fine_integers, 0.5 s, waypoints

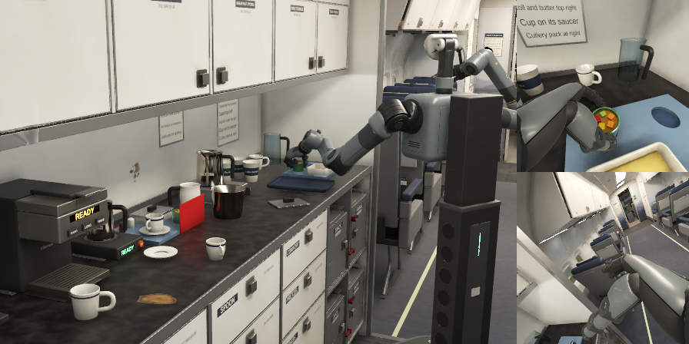R 372 -298 462, 81 43 -40, 46 -89 -2, 96, tips 17 -13 122, 29 106 123, 6 107 125, -18 107 121. L 768 175 43, 36 -44 -83, -80 -60 -3, 48, tips 17 -12 123, 26 -76 125, 6 -76 125, -14 -43 56. Base. Camera -1722 1887 664, 84 -50 -21, -51 -86 0
37188,-29819,46226,-23554,-5508,-15316,9600,1684,-1270,12194,2906,10596,12350,560,10699,12461,-1797,10679,12108,76755,17492,4278,24938,-12587,7847,4751,1655,-1205,12332,2623,-7645,12454,560,-7568,12461,-1357,-4294,5627,0,0,0

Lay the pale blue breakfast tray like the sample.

37129,-29798,46249,-23546,-5512,-15321,9600,1682,-1267,12195,2905,10594,12350,560,10698,12462,-1797,10677,12109,76679,17493,4097,24940,-12585,7837,3239,1780,-2498,12225,2530,-7020,12377,560,-6944,12254,-1341,-4250,5664,-26,1,4
